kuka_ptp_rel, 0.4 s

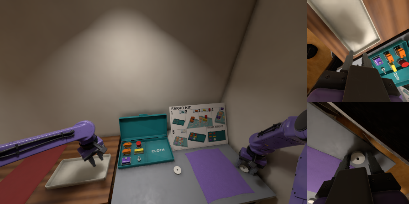R joints 149 37 -42 97 6 -42 12, 339 -612 814, -1 0 -100, -78 -63 1, 56. L joints 122 37 53 98 -41 -85 113, 521 180 912, 0 0 -100, 63 -77 0, 29. Torso joints 683. Base. Camera 139 -23 1427, 85 -21 -47, -24 -97 0

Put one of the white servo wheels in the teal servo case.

R: PTP_REL {A1 -0.02, A2 0.03, A3 0.02, A4 -0.05, A5 -0.01, A6 -0.03, A7 0.01}
R: GRIP(15.7)
